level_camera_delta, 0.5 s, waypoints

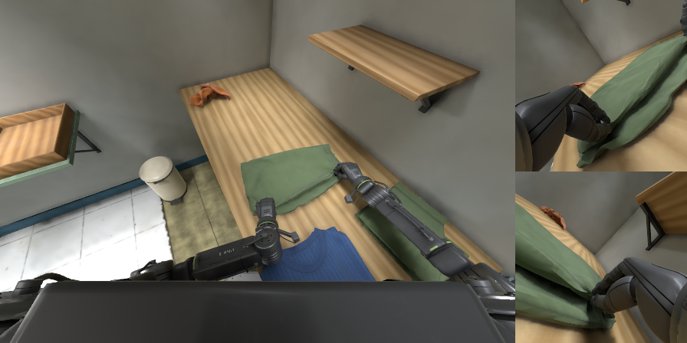R 340 608 425, -15 82 56, -23 -58 78, 0, tips 13 31 105, 18 44 106, 6 43 107, -11 38 102, -24 40 92. L 48 605 260, 10 90 42, 11 41 -90, 0, tips 13 -33 104, 17 -44 106, 3 -38 105, -10 -39 102, -23 -40 91. Base. Head 0 55. Camera 642, 0 82 57, 100 0 0

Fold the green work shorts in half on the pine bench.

R503502490502500501500t503528487i498482492m498488493r500500500l500500500 L506503478504500500500t504476488i499518492m501508495r500500500 B500500500
